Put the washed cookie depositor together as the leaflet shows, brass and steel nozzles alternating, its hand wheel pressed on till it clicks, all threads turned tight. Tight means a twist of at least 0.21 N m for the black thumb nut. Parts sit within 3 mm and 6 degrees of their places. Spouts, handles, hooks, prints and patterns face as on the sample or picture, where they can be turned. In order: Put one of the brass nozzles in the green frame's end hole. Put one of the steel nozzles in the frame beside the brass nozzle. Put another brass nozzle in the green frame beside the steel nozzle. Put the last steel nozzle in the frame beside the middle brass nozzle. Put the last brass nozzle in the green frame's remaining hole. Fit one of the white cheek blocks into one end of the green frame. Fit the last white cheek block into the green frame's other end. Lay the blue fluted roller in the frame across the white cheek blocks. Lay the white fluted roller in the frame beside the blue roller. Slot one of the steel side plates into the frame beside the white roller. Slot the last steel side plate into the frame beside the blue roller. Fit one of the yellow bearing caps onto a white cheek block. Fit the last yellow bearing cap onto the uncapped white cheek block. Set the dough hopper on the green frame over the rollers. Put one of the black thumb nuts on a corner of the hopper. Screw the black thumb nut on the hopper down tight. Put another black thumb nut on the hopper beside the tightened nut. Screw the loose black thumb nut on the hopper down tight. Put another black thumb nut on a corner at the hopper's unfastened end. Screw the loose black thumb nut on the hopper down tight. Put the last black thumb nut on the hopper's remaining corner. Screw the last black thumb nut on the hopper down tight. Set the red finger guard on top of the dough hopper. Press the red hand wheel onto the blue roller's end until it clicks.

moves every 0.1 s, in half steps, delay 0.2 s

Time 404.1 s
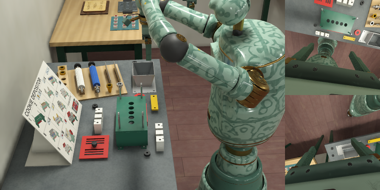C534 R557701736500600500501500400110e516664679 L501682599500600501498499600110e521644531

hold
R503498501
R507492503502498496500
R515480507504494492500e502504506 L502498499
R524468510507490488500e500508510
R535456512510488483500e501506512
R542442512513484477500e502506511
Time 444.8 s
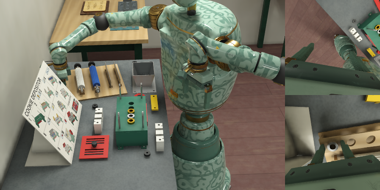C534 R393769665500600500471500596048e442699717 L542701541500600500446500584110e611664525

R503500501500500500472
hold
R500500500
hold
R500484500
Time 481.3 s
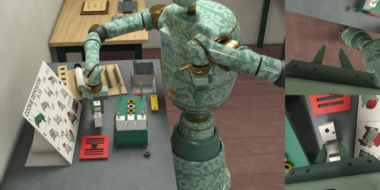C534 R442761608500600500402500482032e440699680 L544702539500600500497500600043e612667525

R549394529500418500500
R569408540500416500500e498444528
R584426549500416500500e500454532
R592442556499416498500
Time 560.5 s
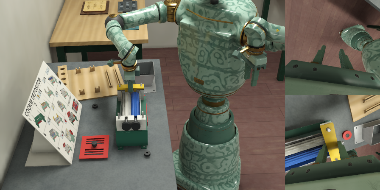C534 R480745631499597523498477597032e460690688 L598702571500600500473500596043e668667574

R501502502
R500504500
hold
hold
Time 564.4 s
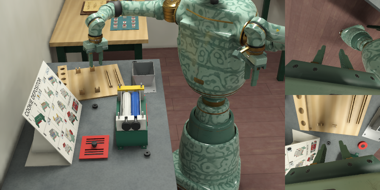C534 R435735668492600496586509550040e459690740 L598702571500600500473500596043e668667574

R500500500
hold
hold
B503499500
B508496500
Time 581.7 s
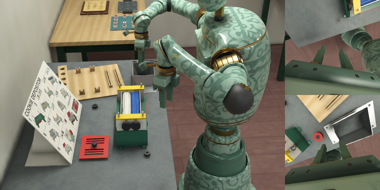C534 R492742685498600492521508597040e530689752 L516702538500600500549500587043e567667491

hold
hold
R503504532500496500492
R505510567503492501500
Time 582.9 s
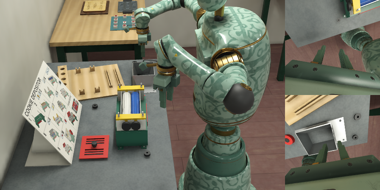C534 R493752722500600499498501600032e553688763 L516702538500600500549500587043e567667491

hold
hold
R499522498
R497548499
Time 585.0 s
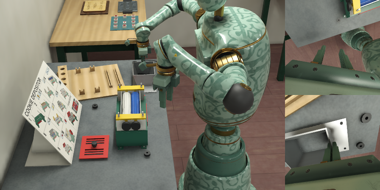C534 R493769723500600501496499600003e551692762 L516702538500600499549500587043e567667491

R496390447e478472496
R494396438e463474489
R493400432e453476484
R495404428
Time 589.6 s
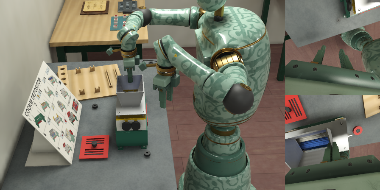C534 R480730620500600499497501600003e495683692 L516702538500600500549500587043e567667491

hold
R501504502
R501510502
R501510502
R500508500
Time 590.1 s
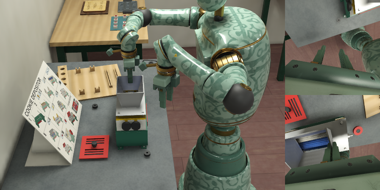C534 R480731620500600499497501600003e495683692 L516702538500600500549500587043e567667491

R502504499
R502502499
hold
R501500502
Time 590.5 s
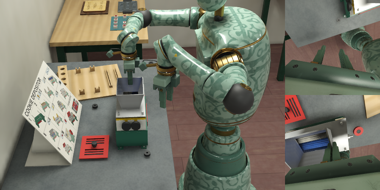C534 R480733620499600500497500600003e495685692 L516702538500600500549500587043e567667491

hold
R500502500
R499502498
R501502497
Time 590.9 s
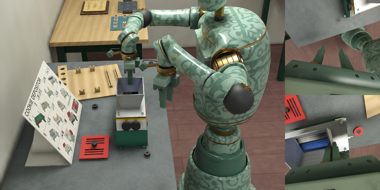C534 R480733620499600500497500600003e495685692 L516702538500600500549500587043e567667491

hold
R503502501
hold
R501502502
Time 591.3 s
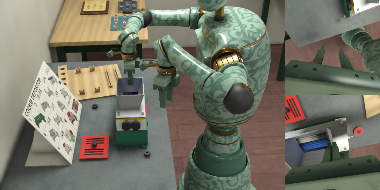C534 R480733620499600500497500600003e495685692 L516702538500600500549500587043e567667491

R501504502496500498500
R500506500
hold
hold
R500498500
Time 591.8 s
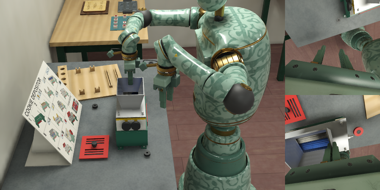C534 R480733620498600500497500600003e495685692 L516702538500600500549500587043e567667491

R500492500
R498490501
R498492504
R498494504
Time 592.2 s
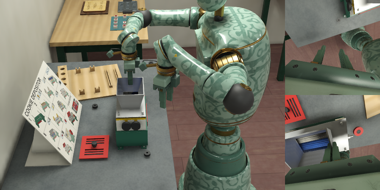C534 R480733620499600499497501600003e495685692 L516702538500600500549500587043e567667491

hold
hold
R503496498
R507496493
R507494493
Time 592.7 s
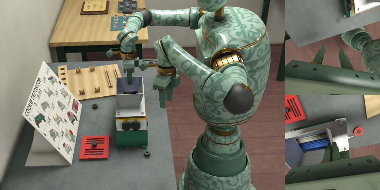C534 R479733620500600499497501600003e495685692 L516702538500600500549500587043e567667491

R505494497
hold
hold
R502496499
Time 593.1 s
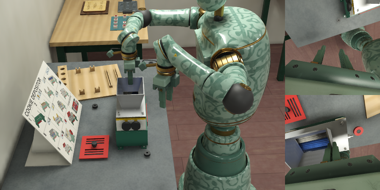C534 R480733620499600500497500600003e495684692 L515702538500600500549500587043e567667491

R500496500
hold
R500496500
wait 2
R501498502
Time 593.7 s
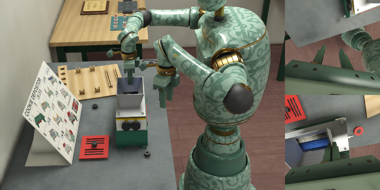C534 R480733620499600499497501600003e495684692 L516702538500600500549500587043e567667491

R501500502
hold
R502500499
R500500500
hold
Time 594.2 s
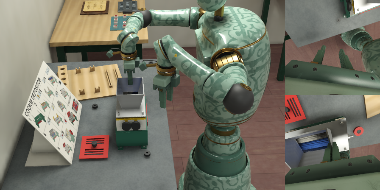C534 R480733620499600499497501600003e495685692 L516702538500600500549500587043e567667491

hold
R502496499
hold
R503496498
R504496499
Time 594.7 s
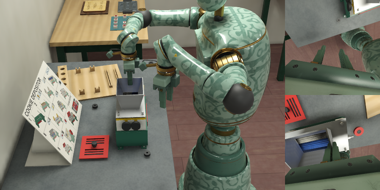C534 R480734620499600499497501600003e495685692 L516702538500600500549500587043e567667491

R504496502
R501496502
R499498503
R500500500
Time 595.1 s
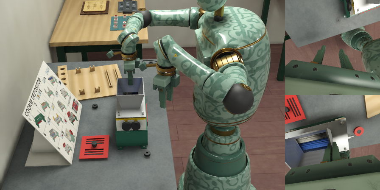C534 R480734620499600499497501600003e495685692 L516702538500600500549500587043e567667491

R501502497
hold
hold
hold
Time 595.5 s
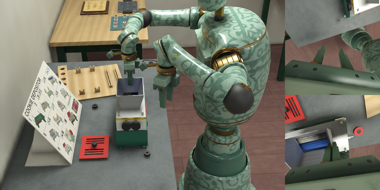C534 R480734620500600500497500600003e495685692 L516702538500600500549500587043e567667491

R500502500497500499516
hold
hold
hold
R503484501
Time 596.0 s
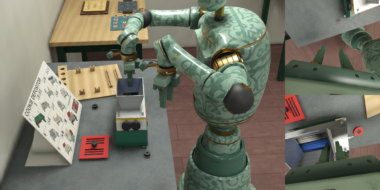C534 R480734620500600500497500600019e495685692 L516702538500600500549500587043e567667491

R503458501
R502434506500502500500e501466502
R502418518501504502500
R510438546500508500500
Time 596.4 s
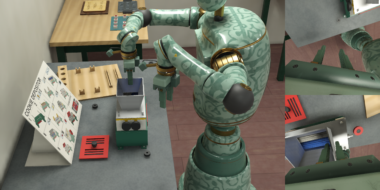C534 R480732620500600499497501600019e495683692 L516702538500600500549500587043e567667491

R519482584500512500500
R523520612500516500500
R524538620502518499500
R524544617502518499500
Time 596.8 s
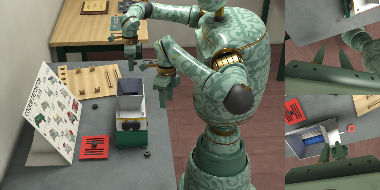C534 R482719630499600499503501600019e496677701 L516702537500600500549500587043e567667491

R525546614502520499500
R525544614502520499500
R526544616502522499500
R526546616502522499500
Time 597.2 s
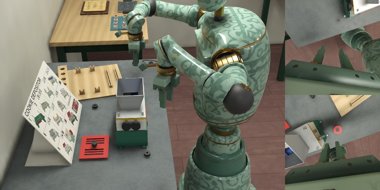C534 R486728655499600499517501599019e505684726 L516702538500600500549500587043e567667491

R525546614502522499500
R525544614502524499500
R525544614502524499500
R523544615502522499500
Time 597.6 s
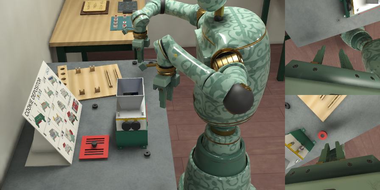C534 R491737680499600499532501595019e522689747 L516702538500600500549500587043e567667491

R522544613502522499500
R523542612502522499500
R523542612500520500500
R525542614501520502500
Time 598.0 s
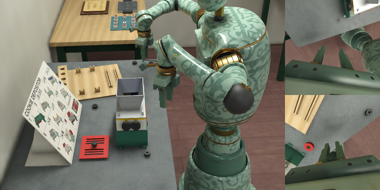C534 R496746702500600499547501589019e545690760 L516702538500600500549500587043e567667491

R525542614503518501500
R522544611502516499500
R520550607500516500500
R517554585501514502500
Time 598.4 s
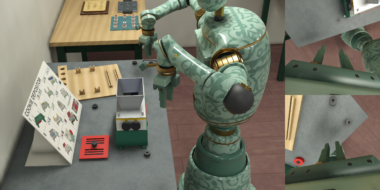C534 R501757730500600499561501579019e564687765 L516702538500600500549500587043e567667491

R509558549501508502500
R502546518501504502500
R499522503
hold
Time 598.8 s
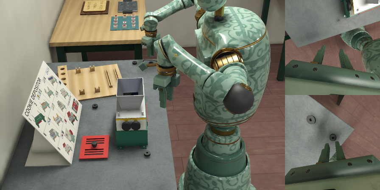C534 R505769748500600499568501573019e570685765 L516702538500600500549500587043e567667491

hold
R500524500502500499531
R500550500
R500550500
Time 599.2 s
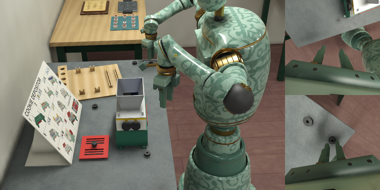C534 R505772748499600499569501573019e569686765 L516702538500600500549500587043e567667491

R500534500
R500516500500500500500
R500504500
hold
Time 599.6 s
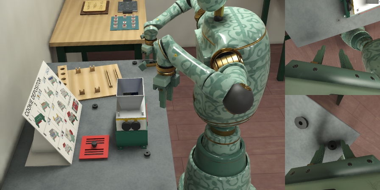C534 R504781748500600500569500573050e565689765 L516702538500600500549500587043e567667491

hold
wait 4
R500500500500500500466
hold
hold
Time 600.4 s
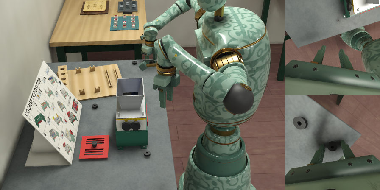C534 R504782748500600500569500573044e565689765 L516702538500600500549500587043e567667491

hold
R499484498500494500500
R499454496500484500500
R499432477500466500500
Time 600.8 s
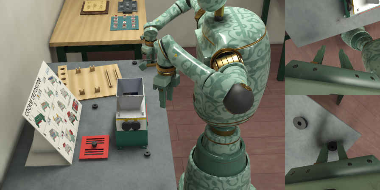C534 R504782748500600500568500573027e565689765 L516702538500600500549500587043e567667491

R494422448500440500500
R491432426500422500500
R489452413499414498500
R491466409499412498500
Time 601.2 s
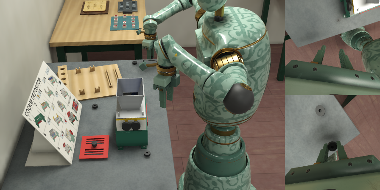C534 R503767741499600500540500592027e568687765 L516702538500600500549501587043e567667491

R491472412499412498500
R491472416498412501500
R492472421497414499500e450508491
R491474424499414498500
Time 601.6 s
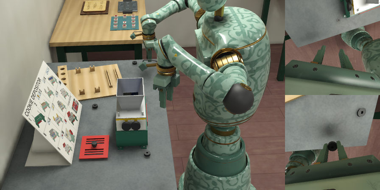C534 R501760722500600500475500597027e560689764 L516702538500600499549501587043e567667491

R491474424500412500500
R493476425498412501500
R492474428497412499500
R492474428497414499500
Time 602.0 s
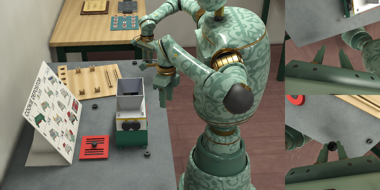C534 R499754705500600501421500561027e548691761 L516702538500600499549501587043e567667491

R492476428498414501500
R492476428500414500500
R492476428500412500500e432480457
R492476428497412499500
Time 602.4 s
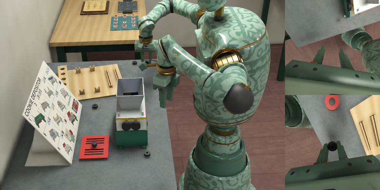C534 R498748689500600500400500500027e534692755 L516702538500600499549501587043e567667491

R492474428497412499500
R493474425498414501500
R491474424498414501500
R492472421498412501500
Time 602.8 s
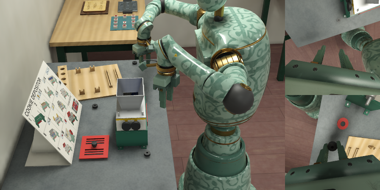C534 R496743673500600500421500438027e520687744 L516702538500600499549501587043e567667491

R492470421497412499500
R491470416497414499500
R491468412498414501500
R491470405498414501500
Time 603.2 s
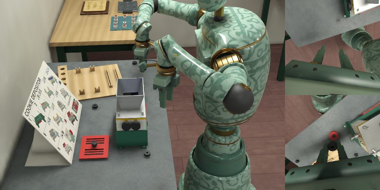C534 R494737656500600500476500403027e508681730 L516702538500600499549501587043e567667491

R489472399498416501500
R491492416498430501500
R495526450498454501500
R498536479497476499500
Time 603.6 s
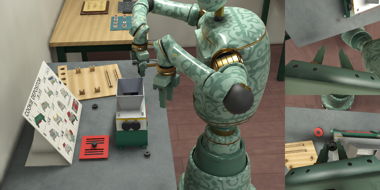C534 R492731635500600501538501407027e499673710 L516702538500600499549501587043e567667491

R499520496
R501504502500498500500
hold
hold
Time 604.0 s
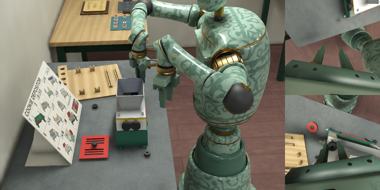C534 R491736631500600500552500415027e497675703 L516702538500600499549501587043e567667491

R501506502499500503500
R502514503501500504500
R502516503
R501512502
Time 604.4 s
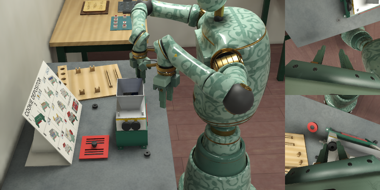C534 R491737631500600500553500415027e497675703 L516702538500600500549500587043e567667491

R500510500
R500508500
hold
hold
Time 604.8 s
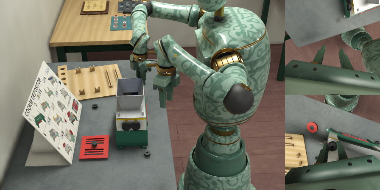C534 R491740631498600501553501415027e497677703 L516702538500600500549500587043e567667491

hold
R501506502e499512498
R501512502
R501512502
R500508500500508500500
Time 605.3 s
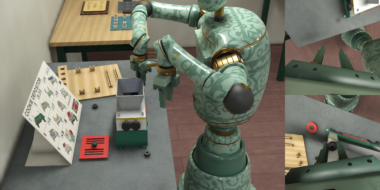C534 R491741631498600501553501415027e497678703 L516702538500600500549500587043e567667491

R501504502500546500500
R501504502500586500500
R501504502500604500500
R501504502500608500500e499532503
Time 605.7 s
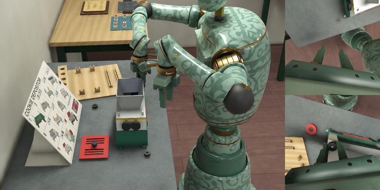C534 R491743631498600500547501412026e496680703 L516702538500600500549500587043e567667491

R501504502500610500500
R501504502500608500500
R500504500500608500500e501534502
R500504500498610501500
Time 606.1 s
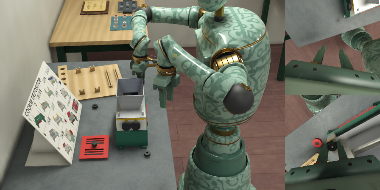C534 R491743631498600501473500404026e496685703 L516702538500600500549500587043e567667491

R498504501498610501500
R498504501498608501500e503536498
R498504501498608501500
R498504501498610501500
